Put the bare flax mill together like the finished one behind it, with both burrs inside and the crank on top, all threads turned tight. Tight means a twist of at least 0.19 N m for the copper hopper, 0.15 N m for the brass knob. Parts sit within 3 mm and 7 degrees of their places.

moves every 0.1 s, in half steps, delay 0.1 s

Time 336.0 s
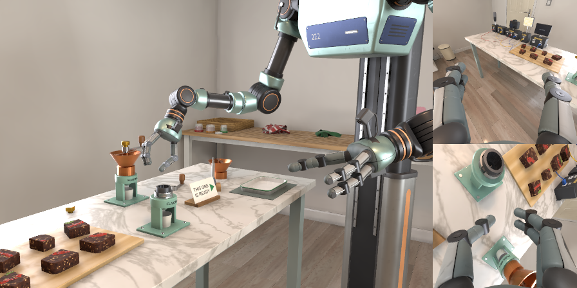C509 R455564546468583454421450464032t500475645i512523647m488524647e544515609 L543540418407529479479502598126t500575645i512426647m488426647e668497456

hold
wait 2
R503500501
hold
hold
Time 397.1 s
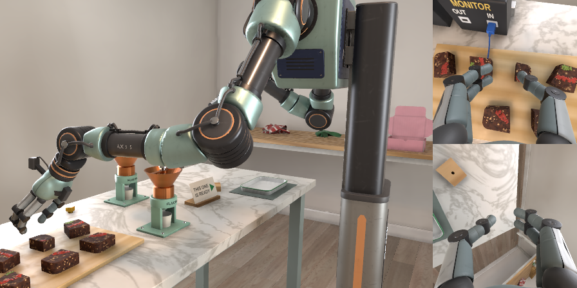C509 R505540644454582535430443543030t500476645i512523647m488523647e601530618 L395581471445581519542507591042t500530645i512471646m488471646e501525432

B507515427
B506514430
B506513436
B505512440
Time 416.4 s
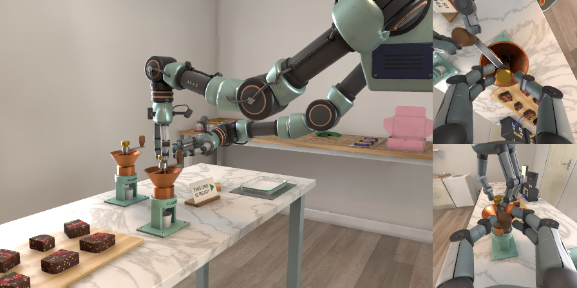C509 R476554539437517424423500564024t500479645i512519647m488520646e583525551 L465552520500600500536500407032t500525645i512476646m488476646e528508474

L504496500500386500500
L504498498500386500500
L502498499500384500500
L502498499498382501500
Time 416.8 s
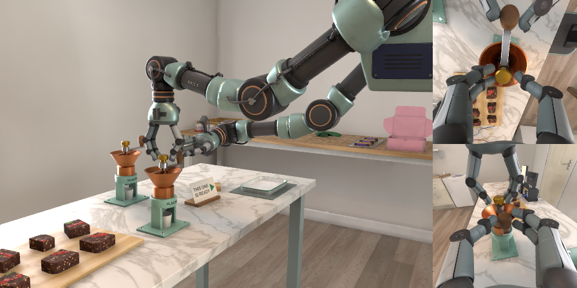C509 R476554540437517424423500564024t500479645i512519647m488520646e583525551 L465552520501600500594500466032t500525645i512476646m488476646e529508474

L503498501498384501500
L503498501500386500500
L500498500500386500500
L500498500500386500500
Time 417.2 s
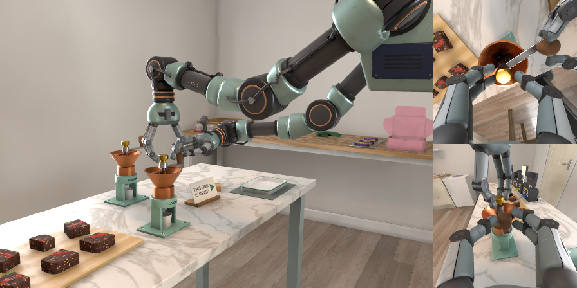C509 R476554540437517424423500564024t500479645i512519647m488520646e583525551 L465552520500600500586500552032t500525645i512476646m488476646e529508474

L502498499500386500500
L501498497500384500500
L501498497498384501500
L501496497498386501500t500499500i500501500m500501500
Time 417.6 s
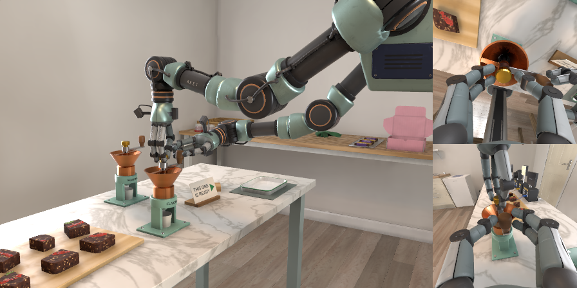C509 R476554539437517424423500564024t500479645i512519647m488520646e583525551 L465552521501600500516500599032t500525645i512476646m488476646e528508474

L502496499500398500500t500495500i500504500m500504500
L502498499500416500500
L501498497500448500500i500504500m500504500
L501498497500480500500t500496500i500504500m500504500
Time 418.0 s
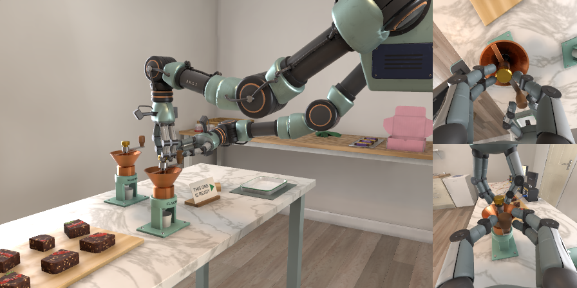C509 R476554540437517424423500564024t500479645i512519647m488520646e583525551 L464552521501600500444501583026t500522645i512478646m488479646e528507474

Lt500496500i500504500m500504500
L504498498t500498500i500504500m500504500
Lt500497499i500502499m500502499
L504498498501520502500t500488495i500509497m500509497
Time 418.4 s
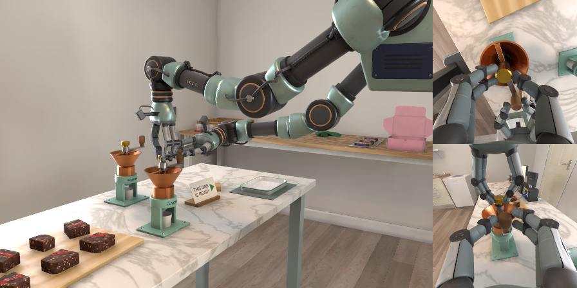C509 R476554539437517424423500564024t500479645i512519647m488520646e583525551 L464552520501600500437501578022t500520646i512480647m488481647e528507474

L504498498501550502500t500478490i500516494m500515494
L504498500500578500500t500475488i500519493m500518493
L504498500500600500500i500520492
L504496498500612500500m500517493
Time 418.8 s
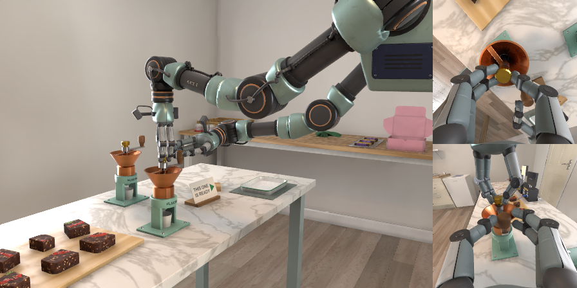C509 R476554540437517424423500564024t500479645i512519647m488520646e583525551 L465552521500600500467500594018t500517645i512481646m488483646e528508474

L504496498500616500500
L504496498502616499500
L505496497502614499500
L504498495501614502500
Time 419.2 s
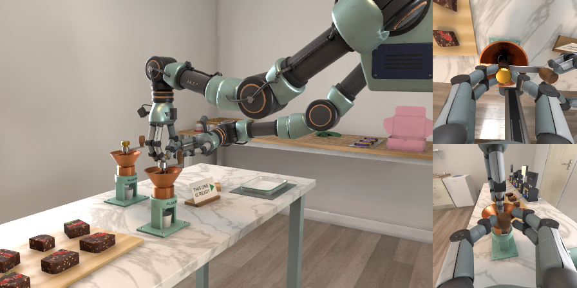C509 R476554540437517424423500564024t500479645i512519647m488520646e583525551 L465552521501600500558500581017t500517645i512481646m488484646e528508474

L503498496501616502500
L503496496500616500500
L503496496500616500500
L503498496500614500500
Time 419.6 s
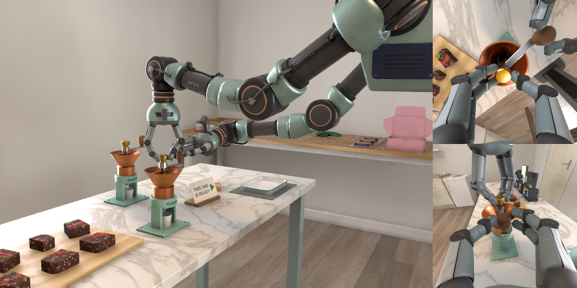C509 R476554539437517424423500564024t500479645i512519647m488520646e583525551 L465552520500600500598500518017t500517644i512481646m488484646e529508474

L503498496500616500500
L504496498500616500500
L502496499500616500500
L502496499500616500500
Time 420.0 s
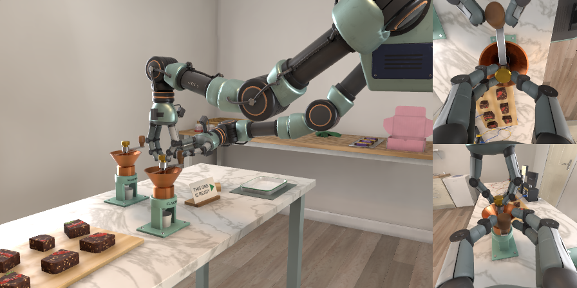C509 R476554539437517424423500564024t500479645i512519647m488520646e583525551 L465552520500600500578500437017t500517644i512481646m488484646e529509474

L502496499500618500500
L502498499500618500500
L502496499500618500500
L502496499500614500500
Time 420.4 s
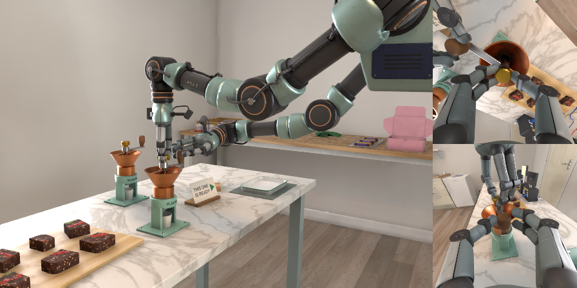C509 R475554539437517424423500564024t500479645i512519647m488520646e583525551 L464552520500600500490500400017t500517644i512481646m488484646e528508474

L502496499500614500500
L503496501500614500500
L503498501500616500500
L504498498500614500500
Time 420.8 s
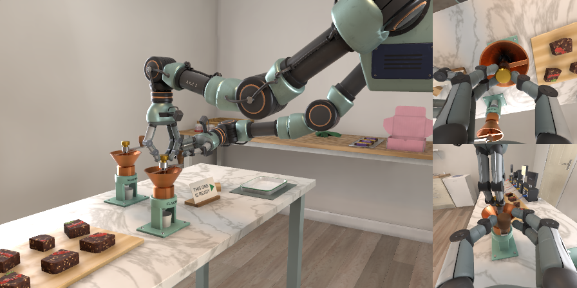C509 R476554540437517424423500564024t500479645i512519647m488520646e583525551 L464552520500600500424500435017t500517644i512481646m488484646e528508474

L504496498500614500500
L504496498500600500500
L504496500502584499500t500480491i500519493m500516494
L504496498502554499500t500491497i500509498m500507498
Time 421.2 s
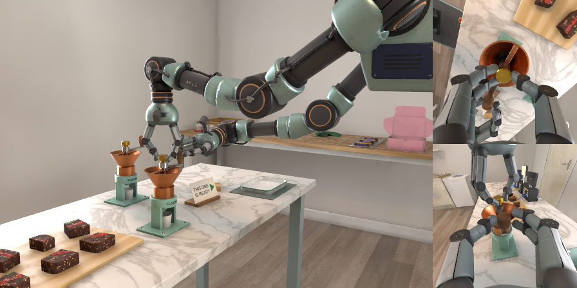C509 R476554540437517424423500564024t500479645i512519647m488520646e583525551 L464552520500600500402501518017t500517644i512481646m488484646e528507474

L503496496500528500500t500501500i500499500m500499500
L503496496501488502500t500502500i500498500m500498500
L504498498501446502500t500502500i500497500m500497500
L503498496500414500500t500503500i500496500m500496500
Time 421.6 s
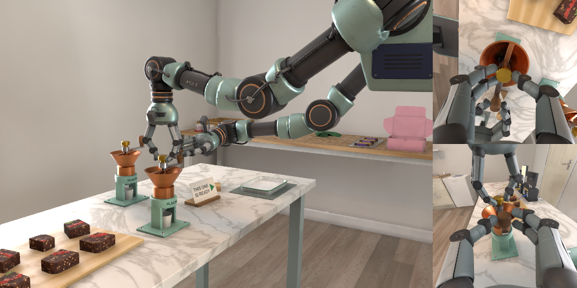C509 R476554540437517424423500564024t500479645i512519647m488520646e583525551 L464552520500600500403500526022t500520645i512479647m488482646e528508474

L503498496499394498500
L503498496500390500500i500498500
L503498496498386501500t500502500m500497500
L504498498500386500500t500503500
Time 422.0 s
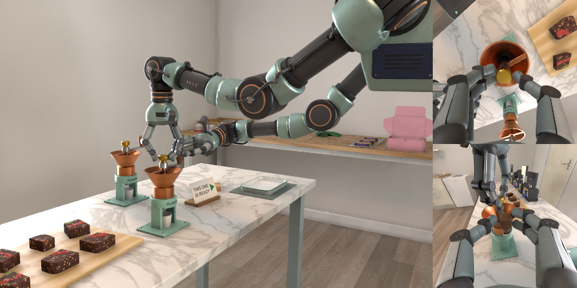C509 R476554539437517424423500564024t500479645i512519647m488520646e583525551 L464552520500600500414500450028t500522645i512476647m488478646e528508474

L504496498500384500500
L504498495500382500500m500498500
L505498497500386500500m500499500
L504498498500386500500
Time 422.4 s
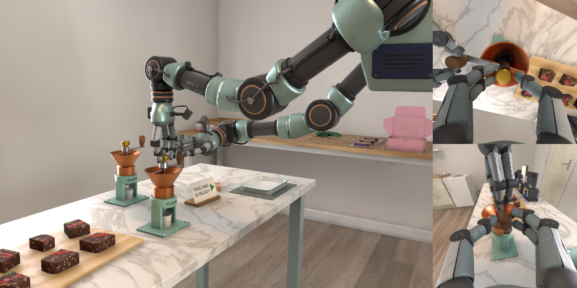C509 R476554540437517424423500564024t500479645i512519647m488520646e583525551 L465552520500600500483500401032t500525645i512476647m488476646e528508474

L504498498500384500500
L504498498500384500500
L504498500500384500500
L503496501500386500500
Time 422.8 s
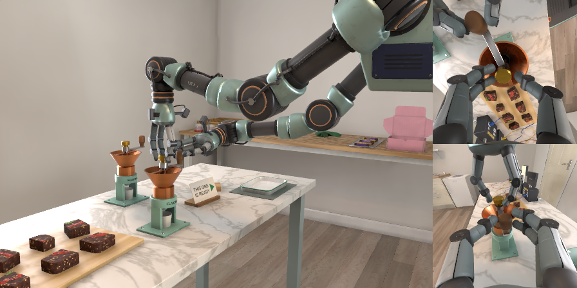C509 R476554540437517424423500564024t500479645i512519647m488520646e583525551 L465552520500600500564500424032t500525645i512476647m488476646e529509473

L503496501500386500500
L503498501500384500500
L503498501500386500500
L502498499500386500500
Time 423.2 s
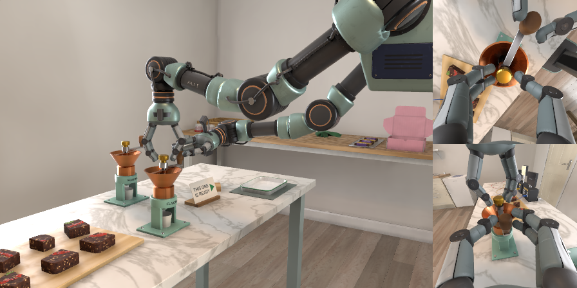C509 R476554540437517424423500564024t500479645i512519647m488520646e583525551 L465552520500600500600500499032t500525645i512476647m488476646e529508474

L502498499500384500500
L502498499498386501500
L502498499498386501500
L502498499500384500500
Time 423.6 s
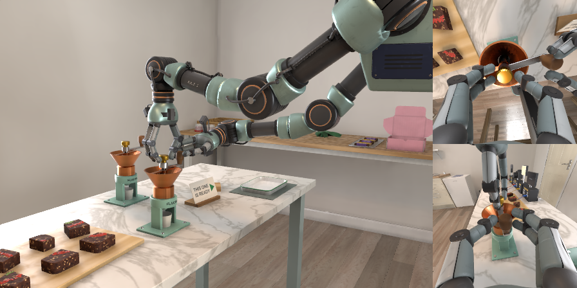C509 R476554539437517424423500564024t500479645i512519647m488520646e583525551 L465552520500600500573500569032t500525645i512476647m488476646e528508474

L502498499500384500500
L501498497500386500500
L501498497500388500500t500499500i500502500m500501500
L501498497500398500500t500496500i500505500m500505500
